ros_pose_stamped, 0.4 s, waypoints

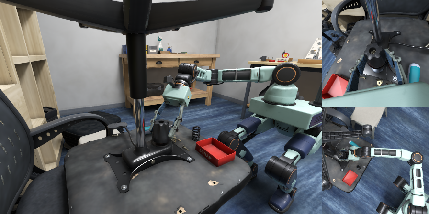R 705 -42 626, 64 37 -68, 51 -86 1, 66. Base. Camera 942 390 886, -45 -83 -33, -88 47 0
pose: {position: {x: 0.7046, y: -0.0423, z: 0.6263}, orientation: {x: -0.883, y: -0.243, z: -0.388, w: 0.102}}
gripper: {position: 0.0660}
base: {forward: 0.0000, left: 0.0000, turn_left: 0.000}

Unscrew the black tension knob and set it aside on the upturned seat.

pose: {position: {x: 0.7080, y: -0.0444, z: 0.6244}, orientation: {x: -0.817, y: -0.420, z: -0.355, w: 0.173}}
gripper: {position: 0.0567}
